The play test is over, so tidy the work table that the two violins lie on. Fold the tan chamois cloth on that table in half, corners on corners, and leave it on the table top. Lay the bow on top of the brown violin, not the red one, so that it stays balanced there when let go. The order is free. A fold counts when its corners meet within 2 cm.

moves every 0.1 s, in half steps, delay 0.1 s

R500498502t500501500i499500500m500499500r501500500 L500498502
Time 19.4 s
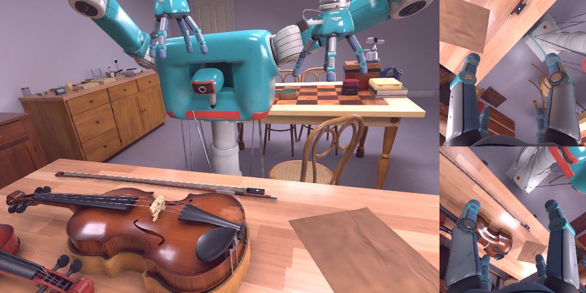C523 R473508412499600501595501469126t500427623i572500623m500572623r428500623e412466447 L564525398500600500405500531126t500573623i573500623m500427623r427500623e624485434

R490520499500492500500t500509500i491500500m500491500r509500500 L500512478500502500500
R475552492500478500500t500512500i488500500m500488500r512500500 L499536444500506500500
R464576483500470500500t500511500i489500500m500489500r511500500 L494552418500510500500
R462582482500466500500t500508499i490500499m500490499r510500499 L493554412500512500500
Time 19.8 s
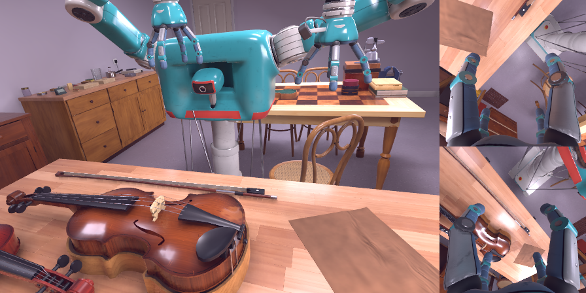C523 R470515411499600501598501479112t500437624i563500624m500563624r437500624e409469446 L564531390500600501406500534126t500573623i573500623m500427623r427500623e623486431

R462580486500466500500t500506500i489500500m500489500r511500500e459546490 L496554414498512500500
R463578490498468500500t500505500i489500500m500489500r511500500e461542494 L498554416498510500500
R463578490498468500500t500505500i488500500m500488500r512500500e463546494 L498552416498510500500
R462580486500466500500t500507500i496500500m500496500r504500500e465552493 L496552414498510500500
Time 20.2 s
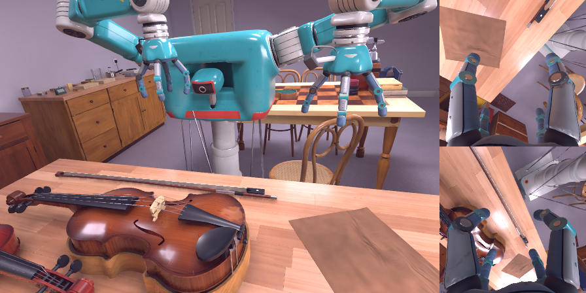C523 R462534408499600500600501504092t500445623i551500623m500551623r449500623e400480443 L563543371500600501409500542126t500573623i573500623m500427623r427500623e617489420

R466580485500468500500t500508500i496500500m500496500r504500500e471552493 L496554416498510500500
R469578489500472500500t500509500i497500500m500497500r503500500e472548497 L496556420498510500500
R475574492498476500500t500501500i492500499m500492499r508500499 L499556428498510500500
R479574494498482500500t500510499i476500495m500476495r524500495 L498558434498508500500
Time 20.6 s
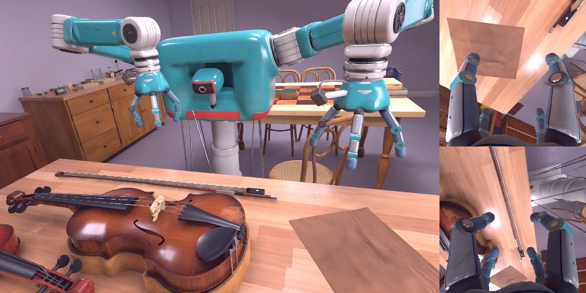C523 R454551405500600501596500527077t500454623i545500623m500545623r455500623e393491442 L562556352500600500413500548126t500573623i573500623m500427623r427500623e608495409

R483572496500484500500t500501500i498500500m500498500r502500500 L498562442498508500500
R485572495500486500500t500502500i506500501m500506501r494500501 L497564450498506500500
R487572495500486500500t500498500i512500502m500512502r488500502 L498564454498506500500e463532471
R486572497500486500500 L498564458500506500500
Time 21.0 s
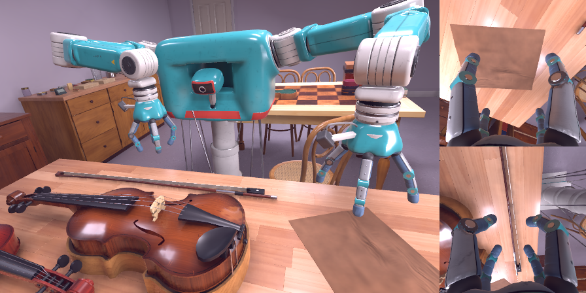C523 R451568403500600500592500538069t500457623i540500623m500540623r460500623e390501441 L561570340500600500415500553126t500573623i573500623m500427623r427500623e600503401

R486572497500486500500 L498566458500506500500
R487572495500486500500e500540496 L498568458498506500500
R492552497498490500500e500524498 L499548470
R496520500 L501518490
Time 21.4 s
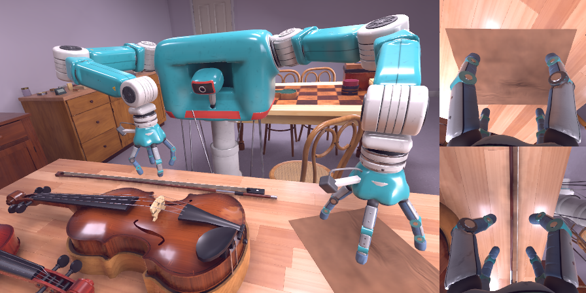C523 R448584402500600501588500548074t500456623i543500623m500543623r457500623e389510440 L561585330500600500418500557126t500573623i573500623m500427623r427500623e591512395

hold
L500494502
R500498502
hold
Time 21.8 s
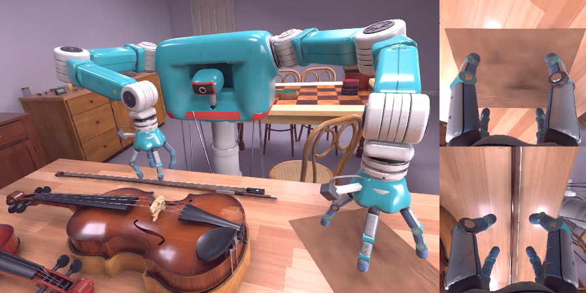C523 R447585402500600500587500549074t500456623i543500623m500543623r457500623e389511441 L561586330500600500418500557126t500573623i573500623m500427623r427500623e589514394

R500508504 L500508502
R503524508 L500524504
R503536508 L500536504
R503538508 L500538502
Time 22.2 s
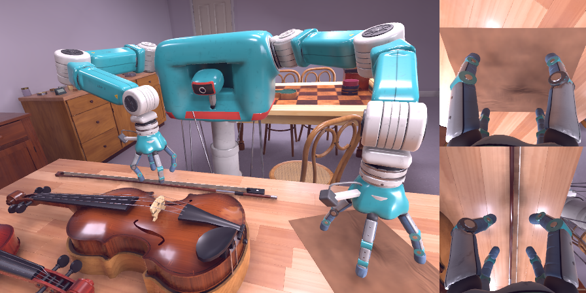C523 R448589403500600500587500549074t500456623i543500623m500543623r457500623e389513440 L561590330500600500418500557126t500573623i573500623m500427623r427500623e589515394

R503532506 L502530502
R502522504 L500522502500500502500
R500512502 L500512502
R500502502500500500500
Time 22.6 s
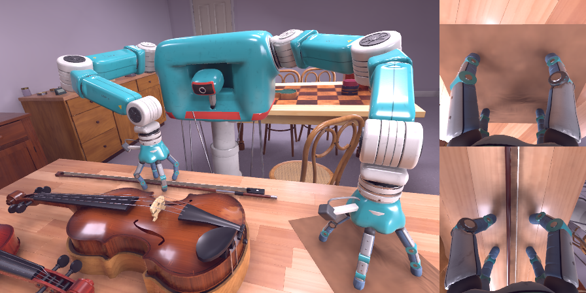C523 R448595404500600500587500549074t500456623i543500623m500543623r457500623e390517440 L561595330500600500418500557126t500573623i573500623m500427623r426500623e587519394

hold
Lr502500501
Rt500501500i499500500m500499500r501500500 Lm500502501
Rt500505500i495500500m500495500r505500500 L505506512500490500500
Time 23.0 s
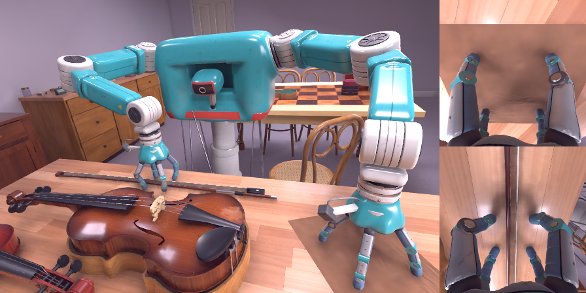C523 R448595404500600500587500549074t500456623i543500623m500544623r457500623e390517440 L561595330500600500418500557126t500573623i573500623m500426623r426500623e587520394

R500498500 L508504525500476500500r503500501
Rt500505500r505500500 L514504537500466502500
Rt500505500i495500500m500495500r505500500 L514504541500464502500m500502501
Rt500505500i495500500m500495500r505500500 L514504539500464502500r502500501
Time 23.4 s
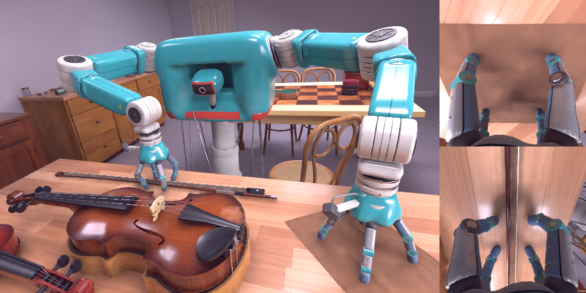C523 R448595404500600501587500549066t500461623i540500623m500540623r460500623e390517440 L562595334500600500410500544126t500573623i573500623m500426623r427500623e592518395

Rt500505500i495500500m500495500r505500500 L514504539500462502500e532484515
Rt500505500i495500500m500495500r505500500 L514504539500462502500m500503501e530480515
Rt500505500i495500500m500495500r505500500 L512504539500464502500e530484517
Rt500505500i495500500m500495500r506500500 L512504541500464502500
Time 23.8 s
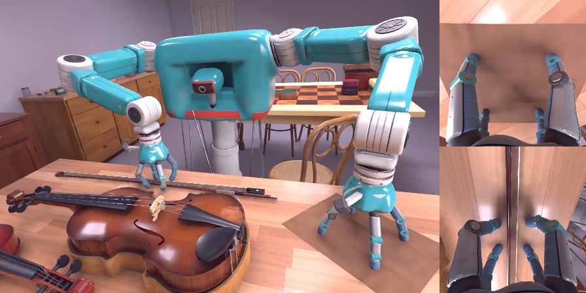C523 R448595404500600500587500549055t500467623i536500623m500535623r466500623e390517440 L565595341500600500402500519126t500573623i573500623m500426623r427500623e598513399

Rt500505500i495500500m500495500r506500500 L514504541500462500500m500503501
Rt500505500i496500500m500495500r506500500 L514504541500462500500
Rt500505500i496500500m500495500r506500500 L514504539500462502500
Rt500505500i496500500m500495500r506500500 L514504539500462502500r501500501
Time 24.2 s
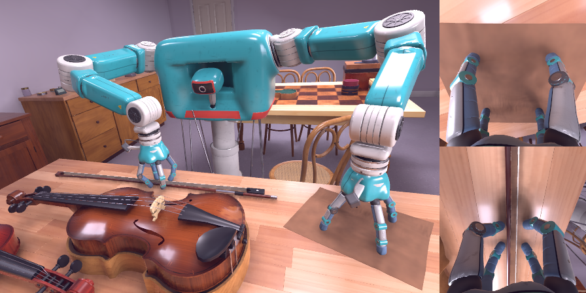C523 R448595404500600500587500549044t500473623i531500623m500531623r472500623e390517440 L567595349501600500400501493126t500573623i573500623m500428623r428500623e604511403

Rt500505500i496500500m500495500r506500500 L514504539500462502500
Rt500505500i496500500m500495500r506500500 L514504541500464502500
Rt500505500i496500500m500495500r506500500 L514504541500464502500
Rt500505500i496500500m500495500r506500500 L511504531500472500500
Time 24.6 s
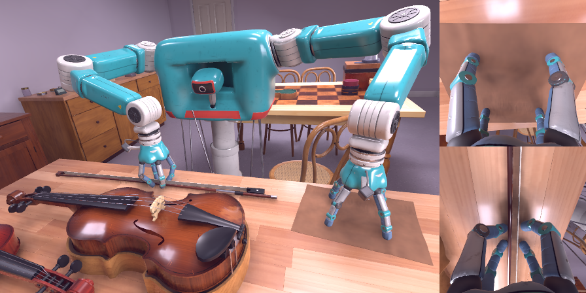C523 R448595404500600500587500549032t500480623i526500623m500525623r479500624e390517440 L570595357500600500407500463126t500573623i573500623m500428623r428500624e609508407

Rt500505500i496500500m500495500r506500500 L506504518500486500500m500502501
Rt500501500i496500500m500499500r502500499
Rt500502499i498500499m500496498r504500498
Rt500505497i493500497m500491496r509500496 Lr500500499
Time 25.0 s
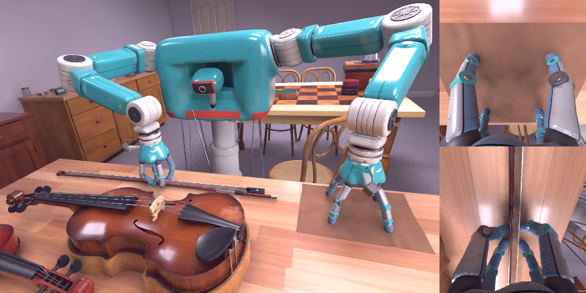C523 R448595404500600500587500549027t500483624i523500623m500523624r481500624e390517440 L571595360500600500411500455126t500573623i573500623m500428623r428500624e611507409

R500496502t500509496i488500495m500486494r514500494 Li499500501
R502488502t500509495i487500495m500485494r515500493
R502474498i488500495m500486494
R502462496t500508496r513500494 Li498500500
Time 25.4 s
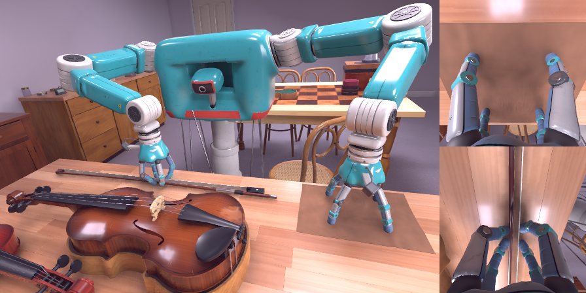C523 R448594404500600500587500549023t500484622i522500622m500521623r483500623e390517440 L571595360501600500411501455126t500573623i573500623m500427623r428500623e611507409

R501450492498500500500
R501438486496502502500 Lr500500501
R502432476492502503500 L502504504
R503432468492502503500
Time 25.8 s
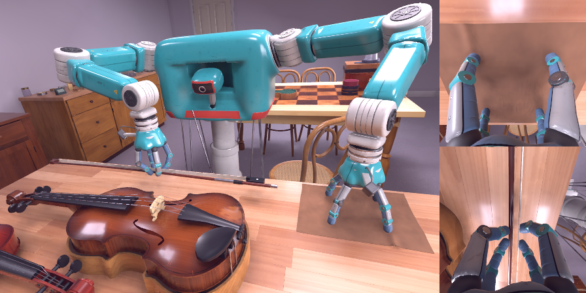C523 R448583401499600498588502548023t500484622i521500622m500521623r483500623e390511440 L571595360501600500411501455126t500573623i572500623m500427623r427500623e611507409

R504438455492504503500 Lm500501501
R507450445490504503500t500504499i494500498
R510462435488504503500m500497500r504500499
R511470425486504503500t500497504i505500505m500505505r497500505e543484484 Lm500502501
